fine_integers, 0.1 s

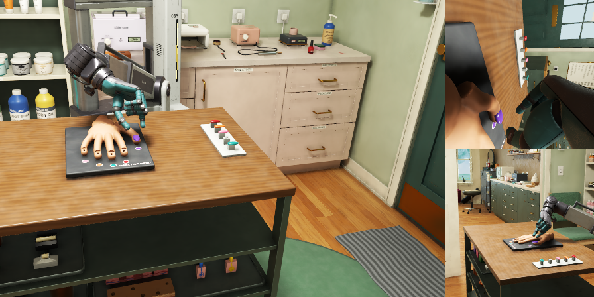R 597 -352 72, 70 -20 -69, 30 95 3, 10, tips 15 27 122, 15 69 123, 6 36 86, -9 31 78, -18 32 70. Camera 1547 -851 524, -68 59 -44, 63 78 6
59728,-35165,7192,3723,22995,-1236,1031,1541,2715,12216,1485,6858,12286,615,3635,8635,-854,3119,7834,-1824,3236,7005

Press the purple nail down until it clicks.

59755,-35177,7359,3726,22978,-1229,1047,1552,2693,12219,1474,6952,12284,611,3640,8694,-863,3135,7718,-1803,3247,7084
